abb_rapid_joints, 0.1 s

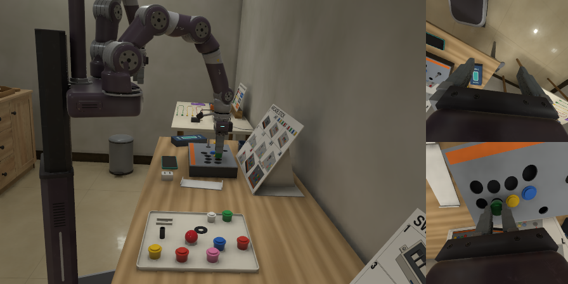R joints -9 38 45 72 0 25 28, 460 -125 958, 0 0 -100, 33 94 0, 23. L joints 47 5 9 136 0 30 -46, 235 372 1169, 0 0 -100, 0 100 0, 94. Torso joints 881. Base. Camera -138 -1321 1380, 41 87 -28, 91 -41 7
T_ROB_R: MoveAbsJ [-9.0,38.0,45.4,72.0,-0.2,24.5,28.4], vmax, fine, tool0;
T_ROB_R: g_MoveTo 22.9;
T_ROB_L: MoveAbsJ [46.5,4.9,8.9,135.8,-0.1,30.4,-46.4], vmax, fine, tool0;
T_ROB_L: g_MoveTo 94.0;
Set_torso [881.4];
Set_base [0.0,0.0,0.0];

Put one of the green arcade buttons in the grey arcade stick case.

T_ROB_R: MoveAbsJ [-9.0,38.3,45.4,71.8,-0.2,24.4,28.4], vmax, fine, tool0;
T_ROB_R: g_MoveTo 0.0;
Set_base [-0.1,0.1,0.0];
